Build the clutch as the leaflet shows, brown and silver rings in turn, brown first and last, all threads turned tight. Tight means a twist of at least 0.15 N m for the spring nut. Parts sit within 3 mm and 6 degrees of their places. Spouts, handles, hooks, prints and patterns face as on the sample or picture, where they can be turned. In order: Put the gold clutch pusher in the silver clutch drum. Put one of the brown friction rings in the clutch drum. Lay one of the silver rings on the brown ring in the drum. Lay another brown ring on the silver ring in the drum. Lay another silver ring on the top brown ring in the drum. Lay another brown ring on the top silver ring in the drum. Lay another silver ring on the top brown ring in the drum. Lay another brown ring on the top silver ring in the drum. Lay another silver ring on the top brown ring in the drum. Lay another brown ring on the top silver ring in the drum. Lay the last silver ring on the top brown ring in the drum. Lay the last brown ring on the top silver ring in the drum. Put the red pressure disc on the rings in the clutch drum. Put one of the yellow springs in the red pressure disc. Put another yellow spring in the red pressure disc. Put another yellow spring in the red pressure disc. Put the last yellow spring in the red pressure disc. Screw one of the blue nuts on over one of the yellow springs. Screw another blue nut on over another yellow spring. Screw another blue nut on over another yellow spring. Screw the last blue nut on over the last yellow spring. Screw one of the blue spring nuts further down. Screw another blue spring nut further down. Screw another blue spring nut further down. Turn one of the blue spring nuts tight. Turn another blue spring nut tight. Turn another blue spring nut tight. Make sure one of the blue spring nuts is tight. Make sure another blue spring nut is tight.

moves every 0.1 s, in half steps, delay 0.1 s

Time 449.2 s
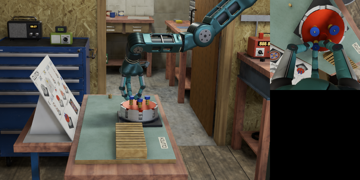C516 R500620644500600500526500404020t500484652i518510653m483510652e568555644

Rt500496500i503502500m496502500
Rt500494501i503502500
Rt500493501i502501500
Rt500496501
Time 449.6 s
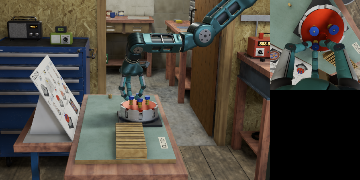C516 R500620644500600500526500404028t500479652i520512653m480511652e568555644

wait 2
R500498500
R500490500
R502478500
R505464503500498500500
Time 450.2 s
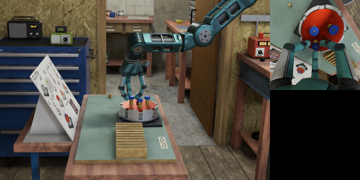C516 R500619644500600500526500404031t500476652i521512652m480512652e568555644

R512452509498496500500t500497500i503502500m497502501
R523450515498492500500t500491500i508504500m492505501
R534456522500488498500t500488500i510506500m490506500
R545470530500486498500t500491500
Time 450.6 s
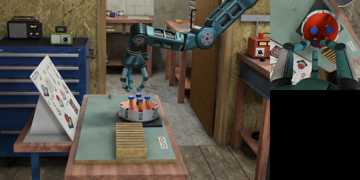C516 R503610645500600499529500404036t500473652i523513652m477513653e572559646

R548480535500484500500
R551488537500482500500m498501500
R552490535500482500500
R548494533500484498500
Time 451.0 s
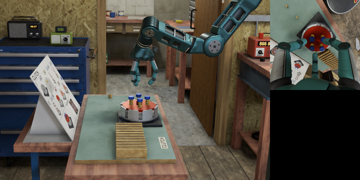C516 R512605652500600500540500408054t500464652i531518653m469518652e581567650

R541496529500486498500
R530496523500488500500
R519496514
hold
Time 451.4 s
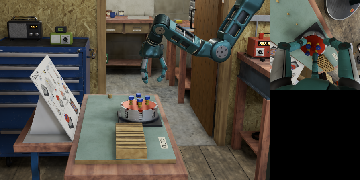C516 R521604658500600500549500413055t500464652i531518653m469518652e589572654

hold
hold
hold
R500500500502498500500
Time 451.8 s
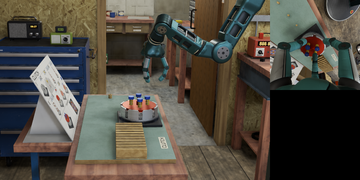C516 R522603659500600500550500413055t500464652i531518653m469518652e590573654

hold
R502500500500500500500
hold
hold
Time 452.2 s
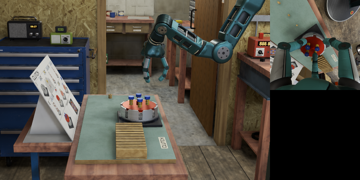C516 R522603659500600500551500414055t500464652i531518653m469518652e590573654

hold
hold
hold
hold
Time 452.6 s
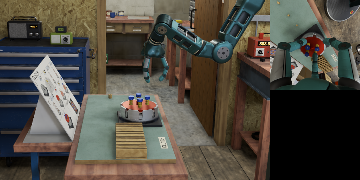C516 R522604659500600500550500414055t500464652i531518653m469518652e590573654

hold
hold
hold
hold
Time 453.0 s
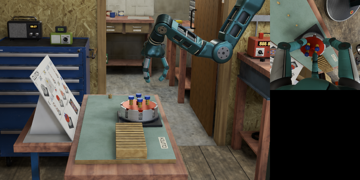C516 R522603659500600500550500414055t500464652i531518653m469518652e590573654

done
